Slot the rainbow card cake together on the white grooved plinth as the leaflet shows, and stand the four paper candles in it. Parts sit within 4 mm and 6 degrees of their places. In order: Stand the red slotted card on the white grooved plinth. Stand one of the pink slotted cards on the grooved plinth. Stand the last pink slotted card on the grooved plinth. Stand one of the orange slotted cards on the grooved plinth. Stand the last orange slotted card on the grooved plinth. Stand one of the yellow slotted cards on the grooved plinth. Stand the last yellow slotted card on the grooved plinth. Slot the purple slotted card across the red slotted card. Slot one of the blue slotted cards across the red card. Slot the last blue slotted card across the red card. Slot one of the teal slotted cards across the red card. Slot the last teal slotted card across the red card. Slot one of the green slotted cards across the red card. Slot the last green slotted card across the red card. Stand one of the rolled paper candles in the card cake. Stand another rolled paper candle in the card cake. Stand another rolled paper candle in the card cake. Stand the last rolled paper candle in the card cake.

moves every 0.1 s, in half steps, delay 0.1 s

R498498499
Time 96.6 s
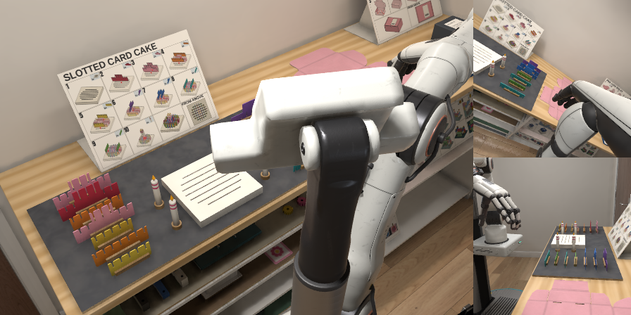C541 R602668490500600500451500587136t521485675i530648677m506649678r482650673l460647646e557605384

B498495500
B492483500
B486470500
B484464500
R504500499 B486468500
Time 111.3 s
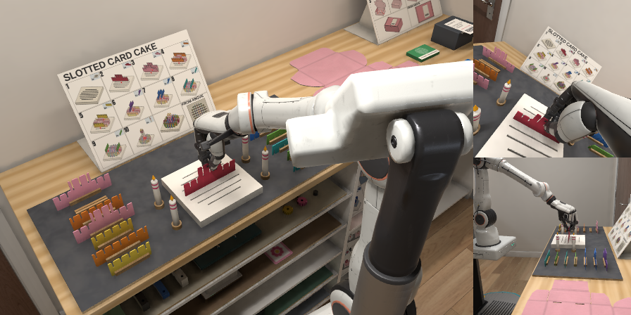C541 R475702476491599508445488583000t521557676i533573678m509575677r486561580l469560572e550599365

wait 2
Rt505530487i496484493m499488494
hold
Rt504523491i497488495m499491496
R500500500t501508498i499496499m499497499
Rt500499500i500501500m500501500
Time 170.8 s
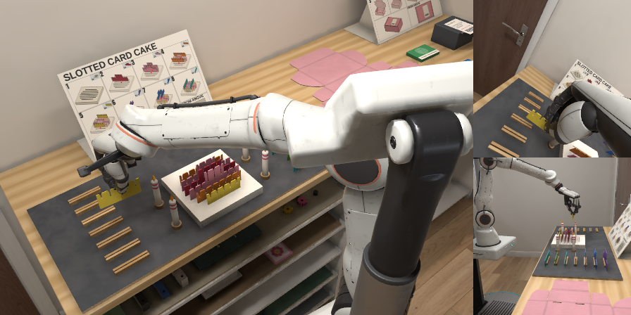C541 R425686444493600506443491581000t521557676i533575677m508574677r487557585l470557577e541600367

R571480578
R571492576498500501500r499501497l500501497
R573504577498500499500
R573512577498498499500r500502498l500501498
R571522578
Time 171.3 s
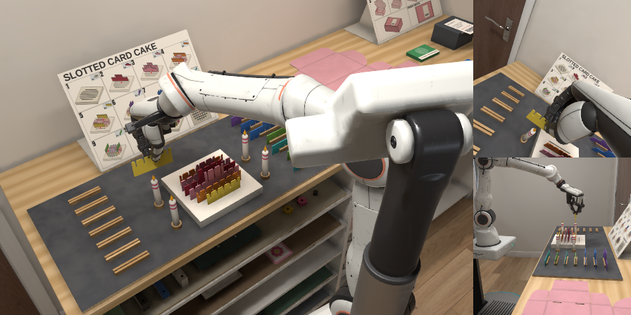C541 R444682465493600504442493581000t521557676i533575677m508574677r486558581l469559573e545599369

R568530573500498500500
R564544567r499502499
R558556561500500500500
R547568549498500501500
R532570535
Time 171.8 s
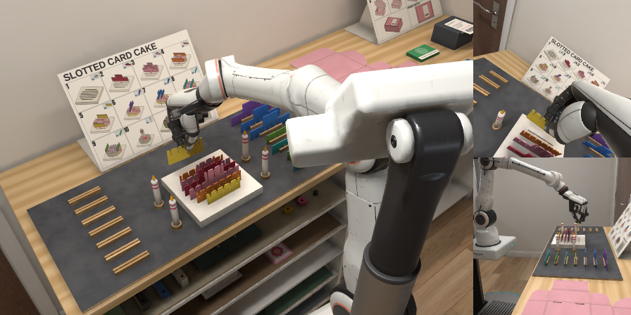C541 R461692485493600501440494580000t521557676i533575677m508574677r485561579l469560572e543600377

R517554516
R507534502
R501514498
R501506498
hold
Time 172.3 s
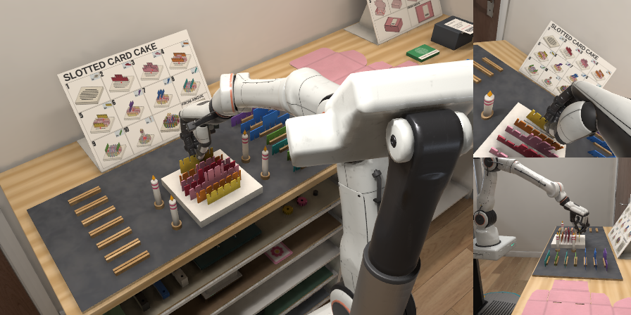C541 R465705490492600501440495580000t521557676i533575677m508574677r485561579l469560572e541602383

hold
R501498498
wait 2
Rt502527489
hold
R501498498500498500500
R501500498
R499502498499496498500
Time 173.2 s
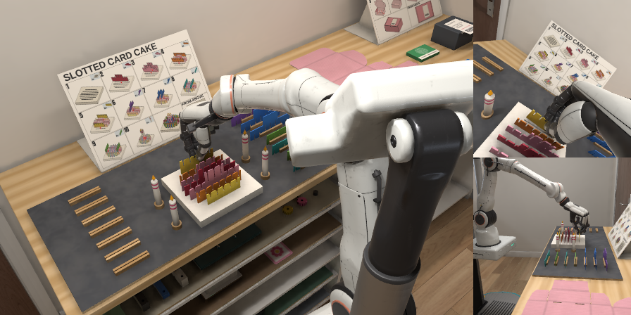C541 R465705489493600501439495579000t521557676i533575677m508574677r485561579l469560572e541602383

R499504498
R499502498499496498500
R501502498
R502502499500498500500
R502502499
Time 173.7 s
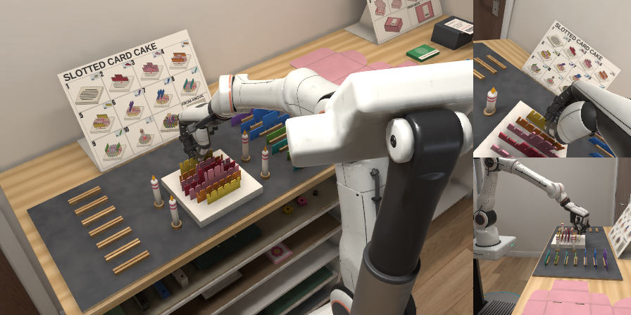C541 R465706489494600500437496578000t521557676i533575677m508574677r485561579l469560572e540602384

R502502501499500502500
R504502501
R506502500
R504502501
R502502499502500499500
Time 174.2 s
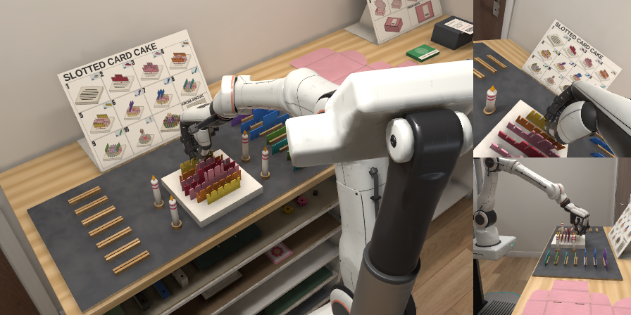C541 R465707490493600500437496577000t521557676i533575677m508574677r485561579l469560572e540603385

R499502498503498497500
R499500496505498495500
R498502494503500495500
R499502496503500497500
hold
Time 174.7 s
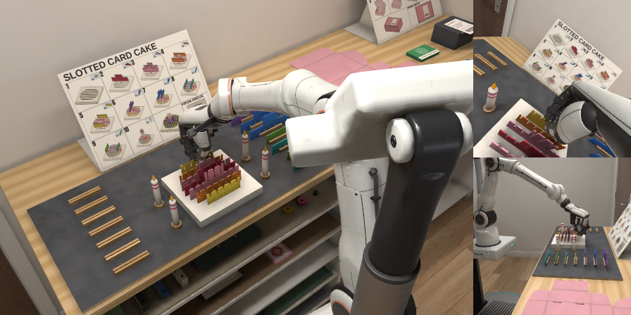C541 R465708490496600502436496577000t521557676i533575677m508574677r485561579l469560572e540603384

hold
Rt501527489
hold
Rt500514496i499494498m500493497
R501500498t501500500i500499500m500499500
Rt500499500i500501500m500501500
Rt500499499i500502499m500502499
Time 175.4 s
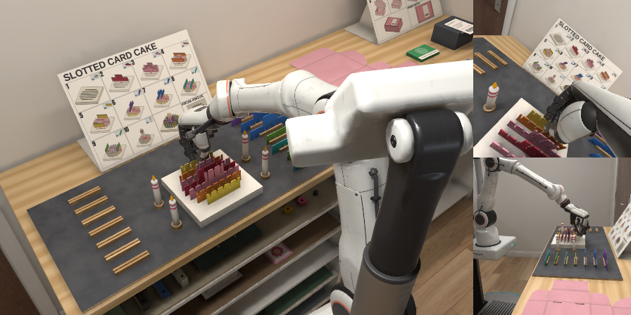C541 R465709489497600503436496577000t522555676i534576678m508574678r485561579l469560572e540603384

R500498500t500499499m500502499
R501496502t500498500i500503500m500503500
R499490502t500493500i500507501m500509500r500498505l501498505
R501482502t500493501l500498504
R503470503t500496501i500505501r500497510l501497508
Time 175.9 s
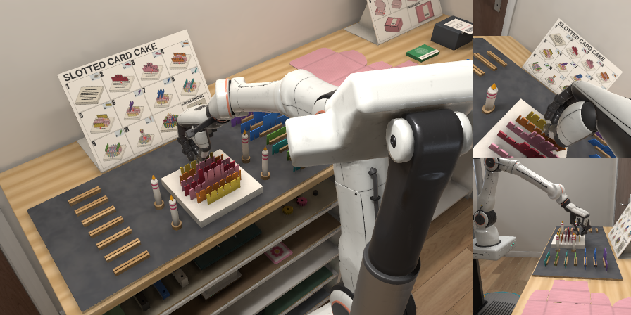C541 R465708490497600503436496577010t521550676i533582677m508581677r485560582l469558574e539603384

R506458509l500499505
R518454526500502500500r500500505l500500504
R533460551r500500503l501500502
R544470571501502502500r500500503l501500502
R552478583502504501500l501500502
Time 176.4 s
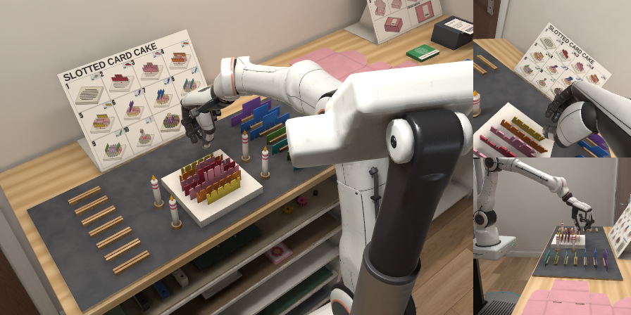C541 R469698498497600503437496577016t521548677i533585678m508585677r486558591l469557581e541603385

R555484587502504501500r500500502l500500502
R555488587502504501500
R557492588505504503500l501499501
R555496589505504503500l501499501
R555498589504506501500
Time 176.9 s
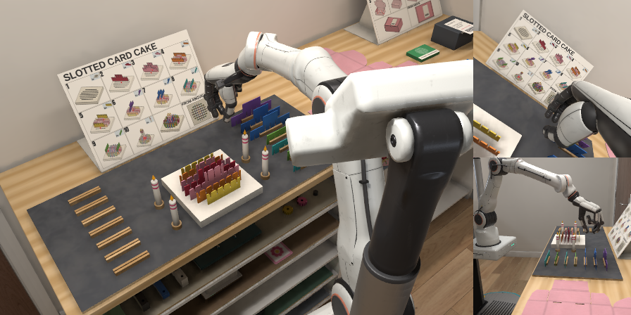C541 R484695523495600505439493579016t521548677i533585678m508585677r486558593l470556584e541608399

R555502587504506501500
R555506587505504503500
R555510587505504503500
R552516583504504501500
R545524573504504501500
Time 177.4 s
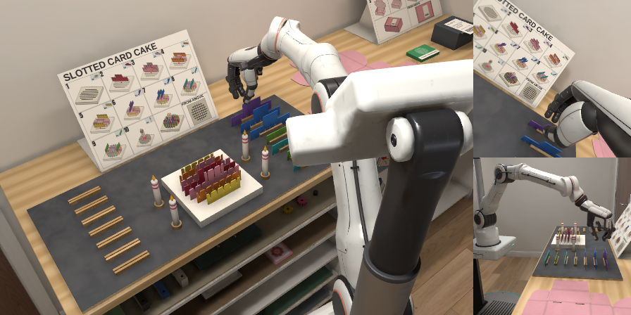C541 R497696545494600506442491581016t521548677i533585678m508585677r486558594l470555584e543619416

R534526555
R518524528
R505514509504502501500
R500508500
R499502498
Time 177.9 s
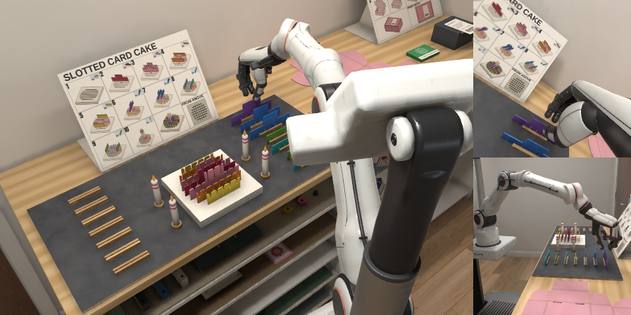C541 R504703558493599508444490582016t521548677i533585678m508585677r486558594l470555584e545628426

R499500498
hold
hold
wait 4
R499498496
hold
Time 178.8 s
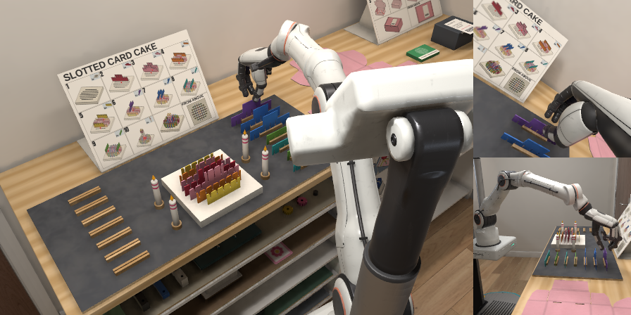C541 R504703558494599509444489582016t521548677i533585678m508585677r486558594l470555584e545628426

hold
R499496498
hold
R499498498t500503500i500497500m501498501
R502508499t500506500i500495500m501496501
R502516501i500495500m500496500
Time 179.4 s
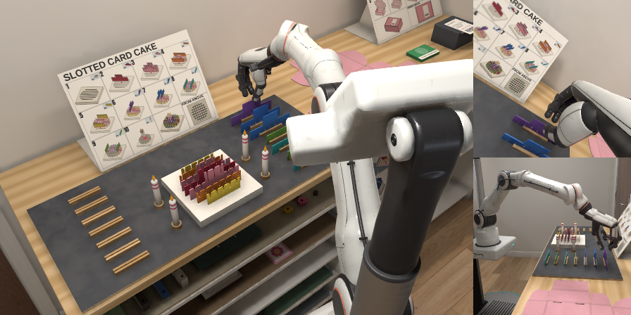C541 R504703557494599509444489582015t521548677i533584678m509585678r486558594l470555584e545628426

R502522499t500505500i500495500m500494500
R501518498t500505500i500495500m500494500
R501510498t500505500i500495500m500495500
Rt500501499i500499499m500499499
Rt501511496i499495498m499495497r500500498l500500498
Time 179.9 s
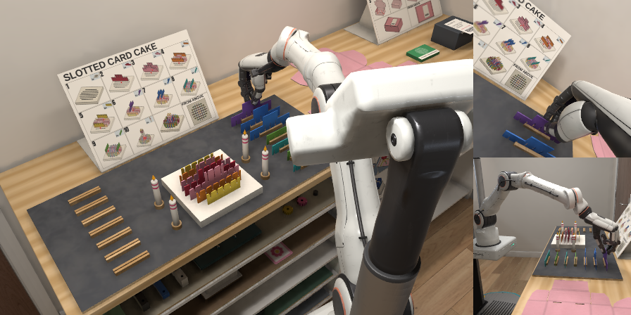C541 R504707558494599509444489582000t522556677i534577678m509577679r486558594l470555584e545629427

Rt502523490i498490495m499490494r500500496l501500496
Rt503530487i497486494m499486492r500500496l501501496
R499496498t503528488m499486493r500500496l501501496
R499484498r500500496l501501496
R499468496500498500500r500501496
